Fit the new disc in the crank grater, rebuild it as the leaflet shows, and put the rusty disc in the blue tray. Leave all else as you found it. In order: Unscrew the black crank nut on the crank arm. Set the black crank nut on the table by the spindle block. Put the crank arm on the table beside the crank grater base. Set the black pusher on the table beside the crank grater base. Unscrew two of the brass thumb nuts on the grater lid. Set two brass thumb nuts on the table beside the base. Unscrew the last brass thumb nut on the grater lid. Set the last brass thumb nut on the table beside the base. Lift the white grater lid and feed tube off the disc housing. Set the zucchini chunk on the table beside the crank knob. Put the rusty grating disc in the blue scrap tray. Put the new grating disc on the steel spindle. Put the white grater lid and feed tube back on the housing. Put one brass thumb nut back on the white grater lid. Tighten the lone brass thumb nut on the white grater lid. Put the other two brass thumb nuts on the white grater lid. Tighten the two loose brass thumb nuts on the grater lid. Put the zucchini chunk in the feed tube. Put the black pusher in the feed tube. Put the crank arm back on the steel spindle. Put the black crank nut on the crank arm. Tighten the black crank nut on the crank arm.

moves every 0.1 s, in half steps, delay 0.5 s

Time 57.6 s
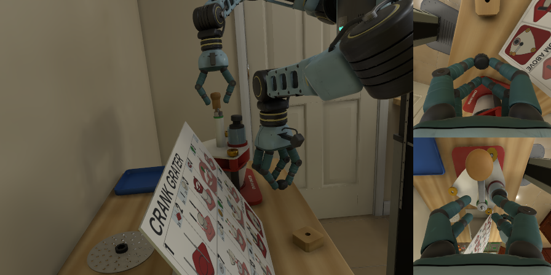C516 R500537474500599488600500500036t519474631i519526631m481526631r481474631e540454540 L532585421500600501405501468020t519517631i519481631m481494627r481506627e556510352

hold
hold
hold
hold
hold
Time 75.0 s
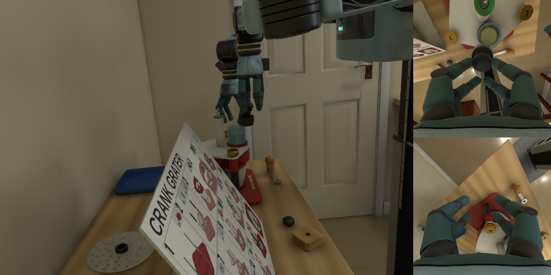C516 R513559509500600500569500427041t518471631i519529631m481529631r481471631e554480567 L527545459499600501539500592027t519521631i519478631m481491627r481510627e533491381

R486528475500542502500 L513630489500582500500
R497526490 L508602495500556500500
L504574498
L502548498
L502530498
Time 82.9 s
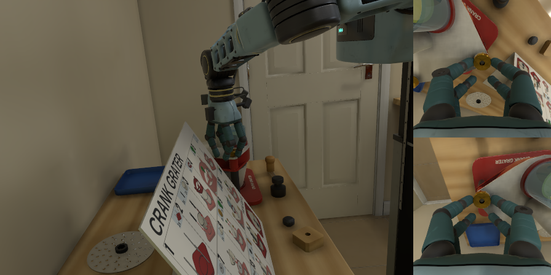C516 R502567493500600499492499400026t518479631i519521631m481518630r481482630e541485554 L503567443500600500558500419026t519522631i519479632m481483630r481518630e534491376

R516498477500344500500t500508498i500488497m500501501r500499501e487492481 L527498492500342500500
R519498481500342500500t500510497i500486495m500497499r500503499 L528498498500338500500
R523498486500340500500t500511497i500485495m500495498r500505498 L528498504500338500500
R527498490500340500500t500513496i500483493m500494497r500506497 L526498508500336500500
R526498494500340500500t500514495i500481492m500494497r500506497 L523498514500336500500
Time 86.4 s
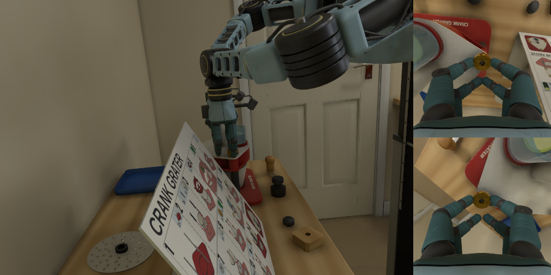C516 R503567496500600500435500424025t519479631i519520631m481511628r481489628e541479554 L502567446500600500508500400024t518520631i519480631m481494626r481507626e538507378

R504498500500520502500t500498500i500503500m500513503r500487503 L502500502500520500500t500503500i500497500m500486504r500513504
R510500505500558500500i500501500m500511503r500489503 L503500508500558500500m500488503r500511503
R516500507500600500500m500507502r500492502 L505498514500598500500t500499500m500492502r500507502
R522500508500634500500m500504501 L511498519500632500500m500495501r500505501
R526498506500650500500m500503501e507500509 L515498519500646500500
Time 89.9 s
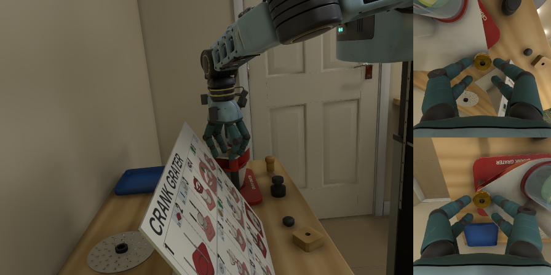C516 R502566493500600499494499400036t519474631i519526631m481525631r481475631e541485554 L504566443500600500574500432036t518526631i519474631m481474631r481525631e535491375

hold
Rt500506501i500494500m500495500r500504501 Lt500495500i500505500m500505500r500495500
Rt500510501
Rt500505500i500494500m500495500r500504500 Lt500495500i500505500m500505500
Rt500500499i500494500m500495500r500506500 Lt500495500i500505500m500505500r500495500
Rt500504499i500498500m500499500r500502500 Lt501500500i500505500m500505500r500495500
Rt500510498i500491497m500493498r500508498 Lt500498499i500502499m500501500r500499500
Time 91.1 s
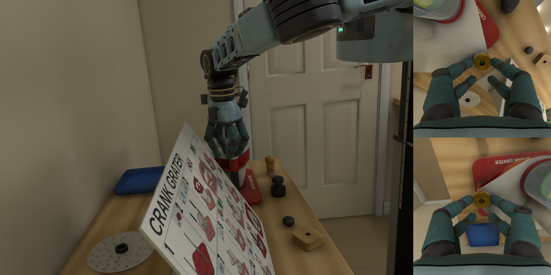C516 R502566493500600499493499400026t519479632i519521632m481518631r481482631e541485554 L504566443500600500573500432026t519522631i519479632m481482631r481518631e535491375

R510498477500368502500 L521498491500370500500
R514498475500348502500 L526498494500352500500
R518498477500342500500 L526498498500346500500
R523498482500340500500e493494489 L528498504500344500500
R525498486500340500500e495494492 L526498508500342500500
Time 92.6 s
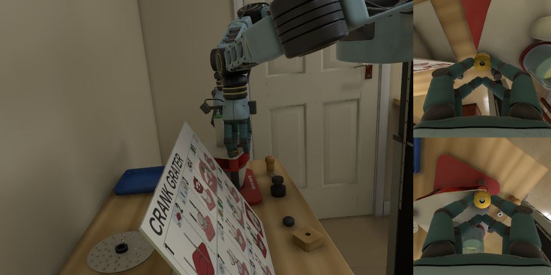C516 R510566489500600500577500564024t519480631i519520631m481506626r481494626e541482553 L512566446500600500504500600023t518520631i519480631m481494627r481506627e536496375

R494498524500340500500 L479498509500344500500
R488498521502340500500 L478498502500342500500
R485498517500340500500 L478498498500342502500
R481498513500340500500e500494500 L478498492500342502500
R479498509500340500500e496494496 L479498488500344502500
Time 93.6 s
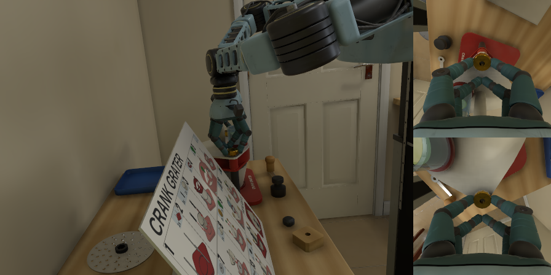C516 R508566497500600500404500528024t519481631i519520631m481506626r481494626e544479557 L505566450500600500414500450023t518520630i519480631m481494627r481506627e536503380

L501498488500436500500
hold
R500498496500492500500
hold
R502498498
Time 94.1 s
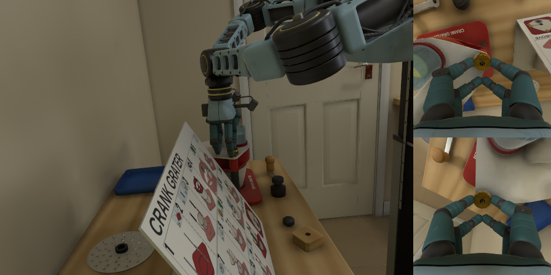C516 R504566497500600500426500432024t519481631i519520631m481506626r481494626e542479555 L502566446500600500497500400023t518520630i519480631m481494627r481506627e538507378

hold
Rt500507498i500489497m500498499r500502499 Lt500493499i500511497m500503499r500497499
R502498498500502500500t500499500i500499500m500501500r500501500 L502498500500502500500t500501500i500501500m500499500r500499500
R502498498500504500500t500498500i500502500m500502500r500498500 Lt500502500i500498500m500498500r500502500
R502498498500506500500t500496500i500504500m500504501r500496501 L502498500500504500500t500504500i500496500m500496500r500504500
R504498500500508500500t500494500i500507500m500510502r500489502 L502498500500508500500t500506500i500494500m500489502r500512502
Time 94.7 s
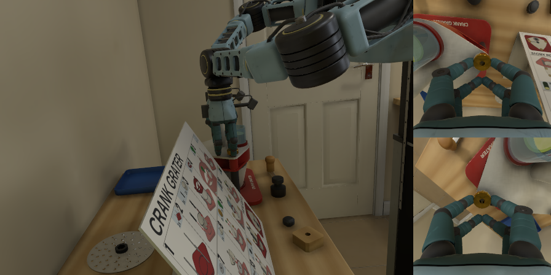C516 R503566496500600500435500424025t519480631i519521631m481507626r481494626e542479554 L502566446500600500508500400024t518520631i519480631m481494627r481507627e538507378

R504498500500512500500i500505499m500513503r500486503 L502498500500512500500m500486503r500514503
R508498503500538500500t500498500i500501500m500512503r500487503 L504500504500538500500t500501500i500498500m500487503r500513503
R514498507500580502500t500501500i500499500m500509503r500491503e504496504 L505500510500578500500m500491502r500509502
R519500509500618500500m500506502r500494502e506496506 L509500517500618500500
R524500508500642500500 L511498519500640500500m500497501r500503501
R526498504500652500500r500498500 L515498519500650502500
R526498500502656500500 L519498515500652500500
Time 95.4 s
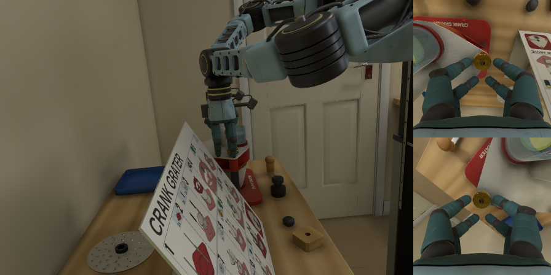C516 R503566496500600499431500428038t519473632i519527631m481518629r481482629e542479555 L502566446500600500503500400037t519527631i519474632m481482629r481518629e538507378

R526498494502656500500m500501500 L523498512500654500500r500501500
R525500488500656500500e498502498 L526498508500654500500
R521498483500656500500 L526498502500654500500
R517498479500656500500 L526498498502654500500
R514498477500656500500 L525500492500654500500
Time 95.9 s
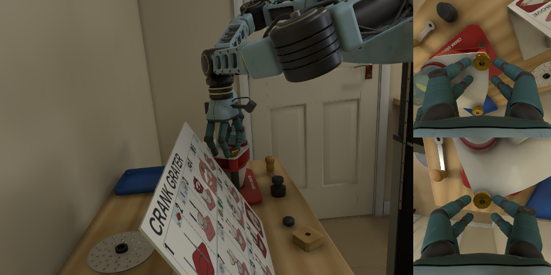C516 R507566498500600499400500501035t519474632i519526631m481525631r481475631e544479557 L504566449500600500430500429036t518526631i519474632m481475631r481525631e536504380

R510500475500656500500 L523500488500654500500
R504500474500656500500e487506483 L521500483500654500500
R500500474500656500500 L517498479500654500500
R494498475500656500500 L514498477500654500500
R490498477500656500500 L508498474500654500500
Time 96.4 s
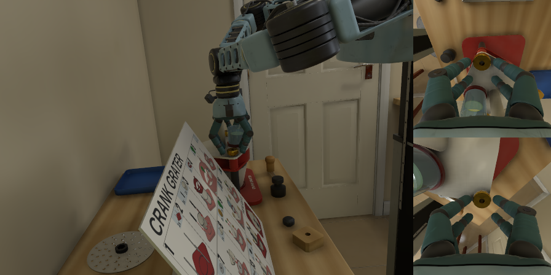C516 R511566495500600500452500588035t519474632i519526631m481525631r481475631e543480556 L508566451500600500403500526036t518526631i519474632m481475631r481526631e536500379

R485498483500658500500 L504500474500654500500
R481498487502658500500e487508481 L498498474500654500500
R478500492502658500500e489504483 L494500475500654500500
R478500496500656500500e491504485 L489498479500654500500
R478498500500656502500 L485498483500654500500
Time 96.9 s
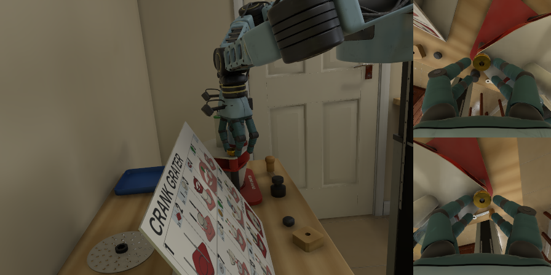C516 R511566490500600500553500585035t519474632i519526631m481525631r481475631e541481553 L512566447500600500474500597036t518526631i519474632m481475631r481526631e536497375

R480498505500656502500 L481498487500654500500
R481498511500656500500 L479498490500654500500
R483500517500656500500 L478500496500654500500
R486500521500656500500e505504508 L478500500500654500500
R492498522500656500500e505500508 L479500507500656500500
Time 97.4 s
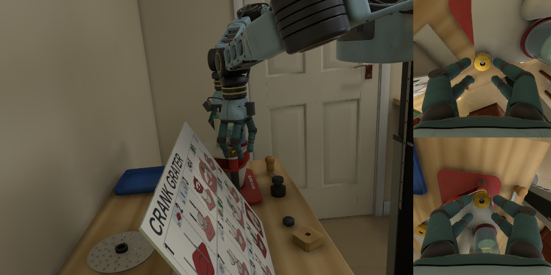C516 R506566488501600500600499494035t519474632i519526631m481525631r481475631e539482551 L510566443500600500570500571036t518526631i519474632m481475631r481526631e536493372

R497498520500630500500 L483498507500630500500
R499498512500586500500 L490498505500586502500
hold
hold
hold
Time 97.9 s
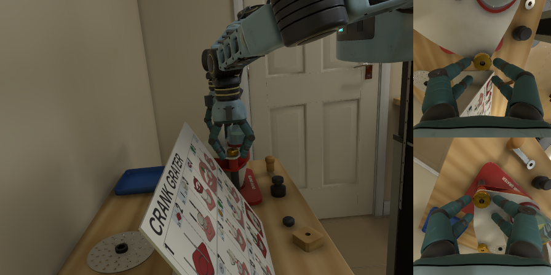C516 R503566491501600500543499410035t519474632i519526631m481525631r481475631e540484552 L506566442500600500597500475036t518526631i519474632m481475631r481526631e535491374

hold
Rt500506500i500495500m500495500r500505500 Lt500495500i500506499m500505500r500495500
hold
Rt500506500i500495500m500495500r500505500 Lt500495500i500506500m500505500r500495500
Rt500501499i500495500m500495500r500505500 Lt501500500i500505500m500505500r500495500
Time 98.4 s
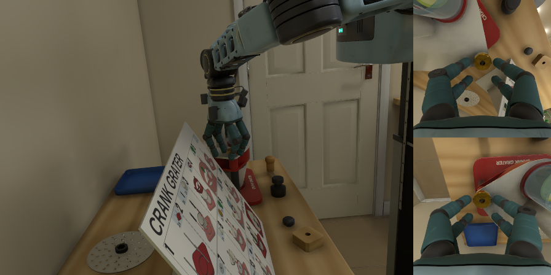C516 R502566493500600499497499400035t519474632i519526631m481525631r481475631e541484553 L504566443500600500574500433036t518526631i519474632m481475631r481526631e535491375

Ri500499500m500495500r500505500 Lt500501500i500499500m500505500r500495500
Rt500505499i500495499m500496499r500503499 Lt500498500i500502500m500501500r500499500
Rt500511497i500488495m500490496r500509496 Lt500492498i500510497m500507498r500493498
Rt500515495i500481492m500484493r500515493 Lt500488496i500517494m500513494r500487495
R502498498500492500500t500515495i500480492m500485494r500515494 L504498498500492500500t500486495i500521492m500517493r500483493
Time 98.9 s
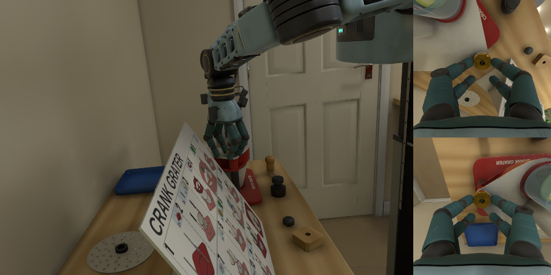C516 R502566493500600499497499400026t519479632i519522632m481520631r481480631e541484553 L504566443500600500574500433027t519522631i519479631m481480631r481520631e535491375

R505498490500452500500m500491496r500509496 L510498497500454500500r500488494
R507498482500406500500m500496498r500505498 L517498493500408500500t500486495i500521492r500493497
R510498479500368500500 L523498492500370500500
R514498477500350500500e489494485 L526498494500352500500e505502488
R519498479500344500500 L528498500500346500500
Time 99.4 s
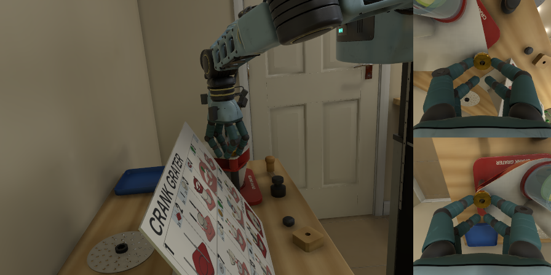C516 R502566493500600499497499400023t519481631i519520631m481506626r481493626e541484553 L504566442500600500574500433024t519520631i519480631m481493627r481507627e535491375

R523498482500342500500 L526498504500344500500
R527498488500342500500 L525498510500342500500
R529498492500342500500 L523498514500342500500
R528498498500342500500e502492504 L519498517500342500500
R528498504500342500500e503488508 L515498521500344500500
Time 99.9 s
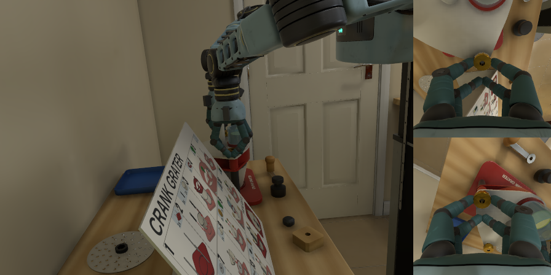C516 R503566490501600500570499428023t519481631i519520631m481506626r481493626e540483551 L507566441500600500600500505023t519520631i519480631m481494626r481507627e536492373

R527498510500342500500e507490513 L508498523500344502500
R525498514500342500500e509492517 L504498524500344502500
R521498517500342500500e511492515 L498498524500342502500e497510516
R517498521500342500500e511490517 L492498524500342500500e496516524
R510498525500342500500 L488498521500342500500e498520522
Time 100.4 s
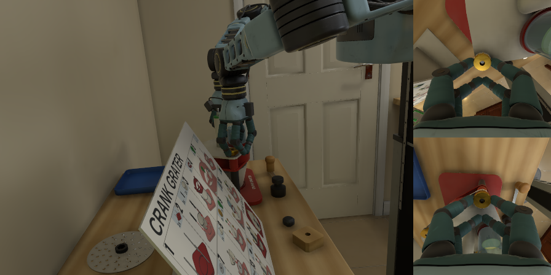C516 R508566488500600500596500527023t519481631i519520631m481506626r481493626e540482552 L511566444501600500544500590023t519520631i519480631m481494626r481507627e536494373

R504498524500342500500 L485498517500344500500
R498498524502342500500 L481498513500344502500
R494498524502340500500 L479498509500344502500
R488498521502340500500 L476498502500344502500
R485498517500340500500e504494504 L476498498500344502500
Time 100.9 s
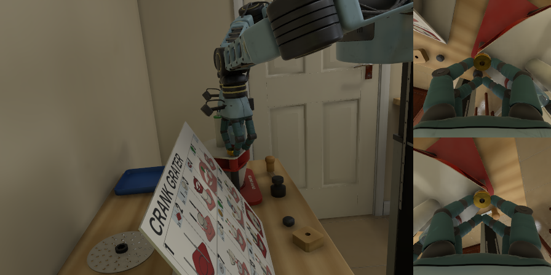C516 R511566492500600500522500598023t519481631i519520631m481506626r481493626e542480555 L511566449501600500443501582023t519520630i519480631m481494626r481507627e535497378

R481498513500342500500e500492500 L476498492500344500500
R479498509500342500500e495492492 L479498486500342500500
R478498502500342500500 L483498483500342500500
R478496496500340500500 L485498479500344502500
R478496492500340500500 L492498475500344500500
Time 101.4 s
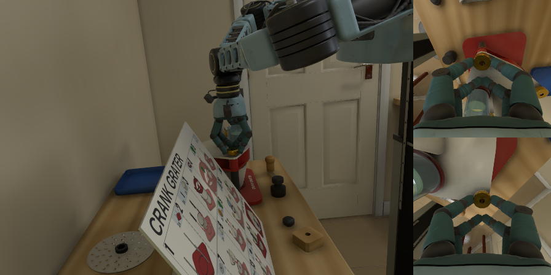C516 R510566497500600500424500565023t519481631i519520631m481506626r481493626e544479557 L507566451500600500400500490023t519520630i519480631m481494626r481507627e536501380

R481498489500348502500 L496498476500352500500e509510489
R487498489500390502500 L499498480500390500500
R495498492500436502500
R498498496500474500500
Lt500489497i499519493m500503499r500497499
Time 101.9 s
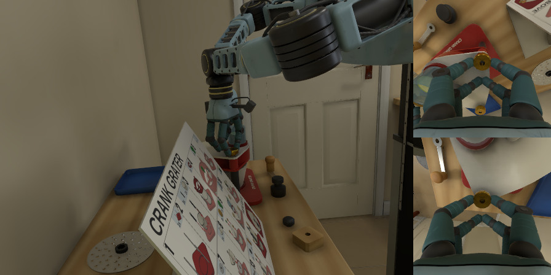C516 R505566497500600500407500464023t519481631i519520631m481506626r481493626e543479556 L503566448500600500460500408023t519520630i519480631m481494626r481507627e537505379

R502498498 L502498498500498500500t500493499i499513496m500498501r500502501
Lt500494499i499511497m500496502r500504502
Lr500503501
Rt500507498i500489497m500498499r500502499 Lt500497499i500506498m500499500r500501500
R502498498500502500500t500499500i500499500m500501500r500501500 L502498498500502500500t500500499i500501500m500502499r500498499
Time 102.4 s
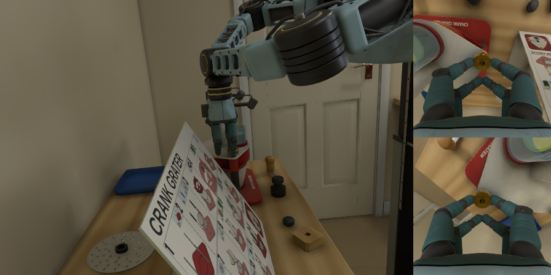C516 R503566496500600499435500424023t519481631i519520631m481506626r481493626e542479554 L502566446500600500507500400024t519520631i519480631m481494627r481507627e538506378

R502498498500504500500t500498500i500502500m500502500r500498500 L502498498500504500500t500502500i500498500m500500499r500500499
R502498500500506500500t500496500i500504500m500504500r500496500 Lt500504500i500496500m500497500r500503500
R504498500500508500500t500494500i500507500m500511502r500489502 L502498500500508500500t500506500i500494499m500488501r500511501
R504498500500512500500i500505500m500513503r500487503 L502500502500512500500t500504500m500486502r500513502
R508498503500536500500t499498500i500501500m500513504r500487504 L504500506500538500500t500501500i500498500m500488503r500512503
R514498507500578500500r500491503 L505498512500578500500m500492502
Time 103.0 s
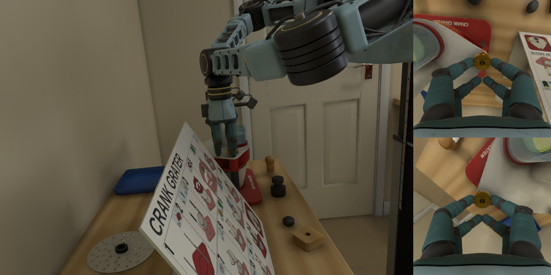C516 R503566496500600499434500425026t519479631i519521631m481507627r481493627e542479554 L502566446500600500507500400027t518522631i519479632m481492628r481509628e538506378

R520498507500616500500m500506502r500494502 L509498517500616500500i500501500r500505501
R524498508500642500500e507496509 L513498519500640500500m500497501r500503501
R526500504500650500500m500502500e506498506 L517500519500650500500
R526500500502654500500 L519498515500652502500
R526500494502654500500r500499500 L521498512500654500500
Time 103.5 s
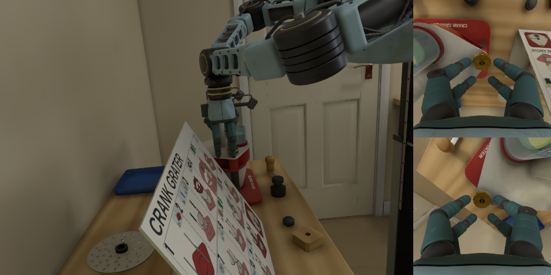C516 R504566496500600499426500433037t519473631i519527631m481521630r481479630e542479555 L502566446500600500495500400037t518526631i519473631m481478630r481522630e537505378

R525498488500656500500 L526498508500654500500
R523498484500656500500 L526498502500654500500
R517498479500656500500e493502491 L526500498500654500500
R514498477500654500500 L525498492500654500500
R510500475500654500500 L523500488500654498500
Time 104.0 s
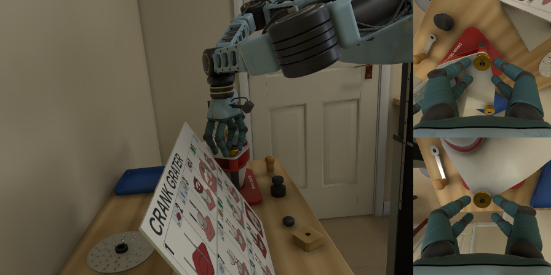C516 R508566498500600500402500521036t518474631i519526631m481525631r481475631e544479557 L505566450500600500416500445036t518526631i519474631m481475631r481526631e536502380

R504500474500654500500 L521500481500654498500
R500500476500656500500 L517500479500654500500
R494498475500656500500e485508481 L514498477502654500500
R490498477500656500500e485504479 L508498474500654500500
R485498481502656500500e483504479 L502498474500654500500
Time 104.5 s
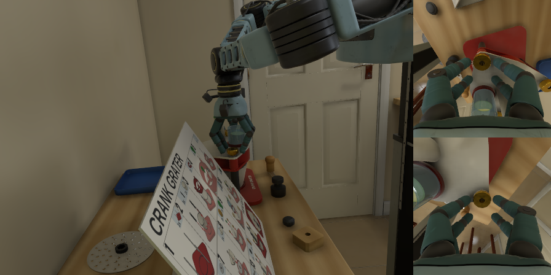C516 R511566494500600500470500595036t518474631i519526631m481525631r481474631e543480556 L509566450500600500411500545036t518526631i519474631m481475631r481526631e535499379

R481498485502654500500e485504481 L498500474500654500500
R481498491500654500500 L494498477500654500500
R478498494500654500500 L489498479500654500500
R478500500500656502500 L485498483500652500500
R479500507500656500500 L481498487500652500500
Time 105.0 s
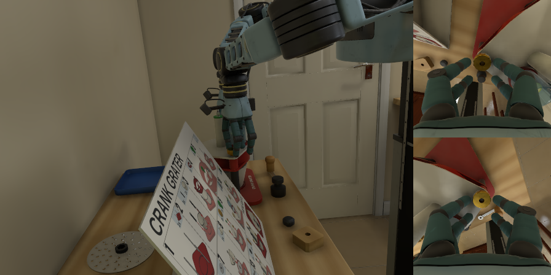C516 R510566490500600500568500573036t518474631i519526631m481525631r481474631e541481553 L512566446500600500495500600036t518526631i519474631m481475631r481526631e536495375

R481500511500656500500e500504500 L479500490500654500500
R483498515500654500500 L478500496500654500500
R487498517500654500500 L478500500500654500500
R490498521500654500500 L479498507500654500500
R495500520500630500500 L483498507500630500500
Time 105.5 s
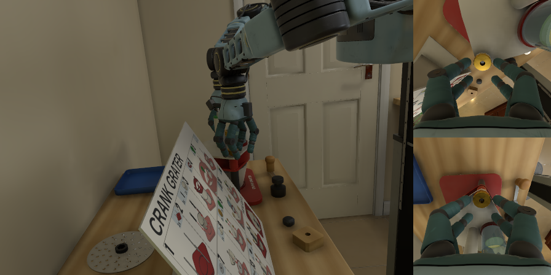C516 R506566488501600500597499477036t518474631i519526631m481525631r481474631e540483551 L510566442500600500584500555036t518526631i519474631m481475631r481526631e536492372

R499500514500586500500 L490498505500586500500
hold
R502498500
hold
hold
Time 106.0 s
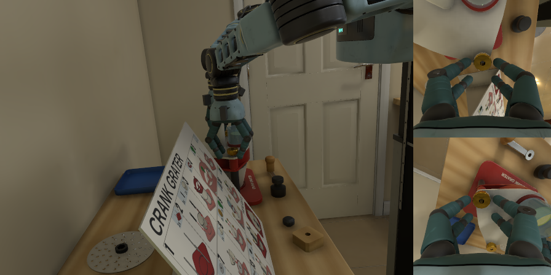C516 R502566492501600499528499404036t518474631i519526631m481525631r481474631e541484553 L505566442500600500590500456036t518526631i519474631m481475631r481526631e535491375

Rt500506500i500494500m500495500r500505500 Lt500494500i500506500m500505500r500494500
Lt500490500i500510500
Rt500506500i500494500m500495500r500505500 Lt500495500i500505500m500505500r500494500
Rt500501500i500494500m500495500r500505500 Lt500501500i500501500m500505500r500494500
Ri500499499m500495500r500505500 Li500500499m500505500
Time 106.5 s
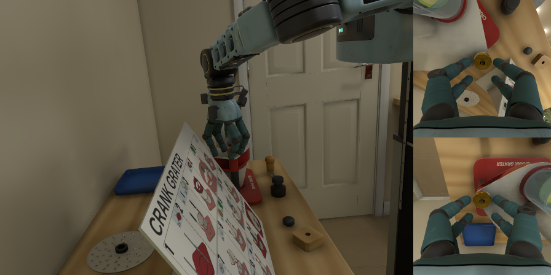C516 R502566493500600499501499400036t518474631i519526631m481525631r481474631e541484553 L504566442501600500574500433036t518526631i519474631m481475631r481526631e535490375

Rt500506498i500492497m500494498r500506498 Lt500493498i500509498m500506498r500493498
Rt500512496i500485494m500488495r500512495 Lt500487496i500517494m500512495r500488494
Rt500515495i500479492m500484493r500516493 Lt500484495i500522492m500516493r500483492
R502498498502492500500 L504498498500492502500r500488494
R505498492500452500500t500515495i500479492 L510498497500452502500t500486495m500507497r500494497
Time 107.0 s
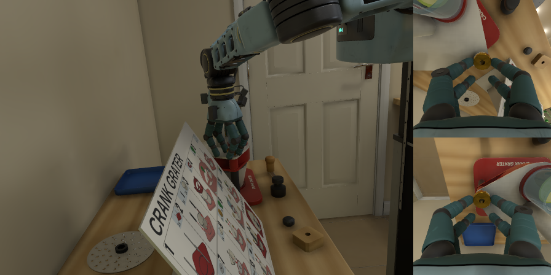C516 R502566493500600499501499400027t518478632i519521632m481519631r481481631e541484553 L504566442501600500574500433028t518522631i519478631m481481631r481518631e535490375

R507498484500406500500m500495498e491492487 L517498493500406500500m500505498
R512498479500368500500t500514495 L523498492500370500500
R516498477500352500500 L525498494500352500500
R519498479500346500500 L526498500500346500500
R523498484500344500500 L526498504500344500500e502506496
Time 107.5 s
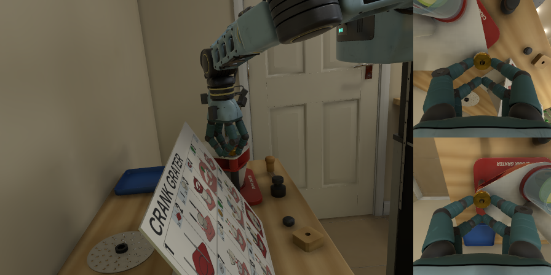C516 R502566493500600500503500400024t518480631i519520631m481506626r481494626e541484553 L504566442500600500576500435023t518520631i519480631m481493627r481506626e535490375

R525498490500342500500 L525498510500344500500
R526498494500342500500 L521498514500344500500
R528498500500342500500e502490504 L519498519500342500500
R528498504500344500500e503490508 L513498521500342500500
R525498510500344500500e507490513 L508498525500342502500
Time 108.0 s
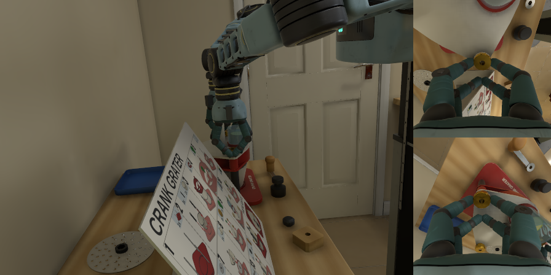C516 R504566489501600500579499439024t518480631i519520631m481506626r481494626e540483551 L508566441500600500599500516023t518520631i519480631m481493627r481506626e536492372

R523498514500344500500e509492515 L502498524500342502500
R519498517500342500500e511490515 L498498524500344502500e497510516
R515498521500342500500e511490515 L492498524500344500500e496518524
R508498523500342500500 L489498519500344500500
R504498522500344500500 L483498517500342500500
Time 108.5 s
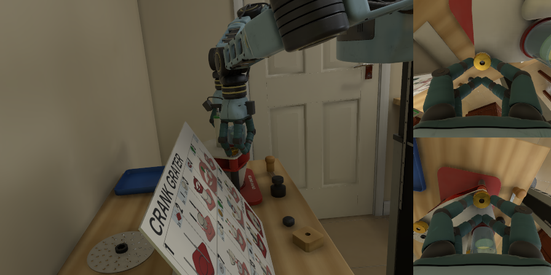C516 R509566489500600501591500541024t518480631i519520631m481506626r481494626e540481552 L512566444501600500534500594023t518520631i519480631m481493627r481506626e536495374

R498498522500342500500 L479498513500342502500
R494498522500342500500 L477498508500342502500
R491498519502342500500e506494506 L478498502500344502500
R487498517502342500500e502494502 L476498496500344500500
R483498511500342500500e500492500 L479498490500344500500
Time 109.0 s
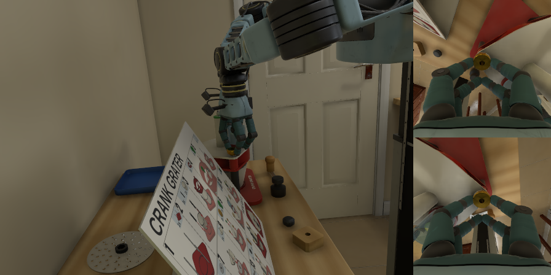C516 R511566493500600500508500600024t519480631i519520631m481506626r481494626e543480556 L511566449501600500434500575023t518520631i519480631m481493627r481506626e535498378

R479498507500342500500e496494496 L479498486500344500500
R478498502500342500500e491496487 L483498483500344502500
R478498496500342500500 L487498479500344502500
R479498490500342500500 L492498475500344500500
R483498489500350500500 L496498476500350500500
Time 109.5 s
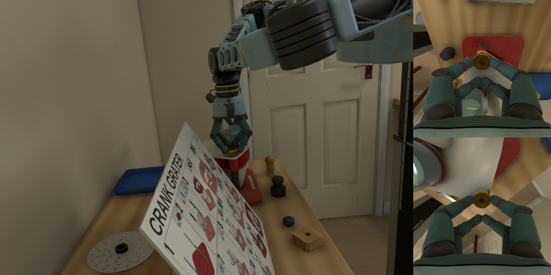C516 R509566497500600500417500555024t519480631i519520631m481506626r481494626e544479557 L506566451500600500402500479023t518519631i519480631m481493627r481506626e536501380

R489498489500390500500 L499498482500390500500
L503498488500436500500
R500498496500474502500
hold
hold
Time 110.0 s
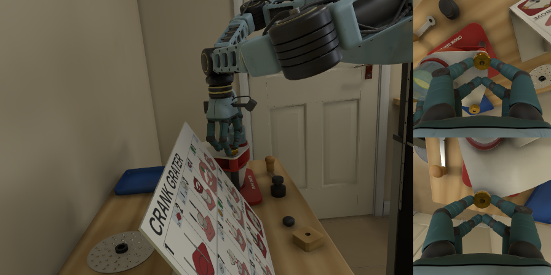C516 R504566497500600500411500454024t518480631i519520631m481506626r481494626e543479555 L502566447500600500471500404023t518519631i519480631m481493627r481506626e537505379

Lt501487496i499522491
Rt500507498i500489497m500497499r500503499 Lt500494498i499511496m500503499r500498499
R502498500500502500500t500501500i500501500m500501500r500501500 L502498500500502500500t499500500i500500501m500499500r500499500
R502498500500504500500t500498500i500502500m500502500r500498500 L502498500500504500500t500502500i500498500m500498500r500502500
R502498500500506500500t500496500i500504500m500504500r500496500 L502500500500506500500t500504500i500496500m500496500r500504500
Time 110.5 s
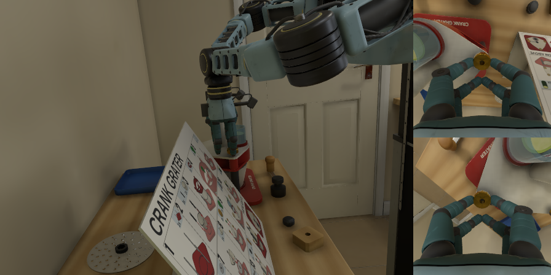C516 R503566496500600499435499424024t518480631i519520631m481506626r481494626e542479555 L502566446500600500509500400023t518519631i519480631m481493627r481506626e538506377

R502498500500508500500t500494500i500505500m500511502r500489502 L502500500500508500500t500506500i500494499m500489502r500512502
R504498500500512500500t500495500m500513503r500487503 L502500500500512500500t500505500i500496499m500487503r500514503
R508498503500536500500t500499500i500501499m500513503r500487503 L504498504500536500500t500501500i500498500m500488503r500513504
R514498505500578500500m500509502r500491502e502494502 L505498510500578500500m500492502r500509503
R520500507500614500500t500501500i500499500r500494502 L507498517500616500500m500495501r500506502
